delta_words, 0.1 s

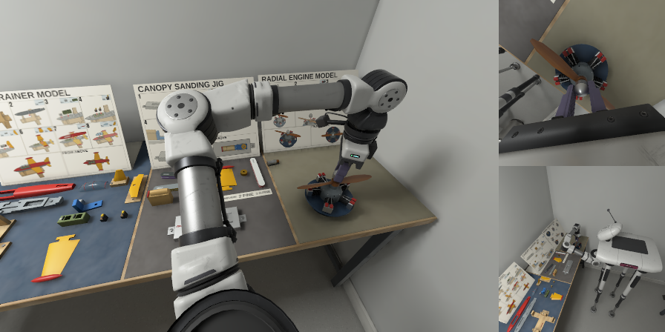R 245 363 359, -1 100 1, 37 0 93, 24. Base. Head -11 43. Camera 497, 0 68 73, 100 0 0

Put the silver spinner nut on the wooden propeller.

R down 5 close 24 B500500500
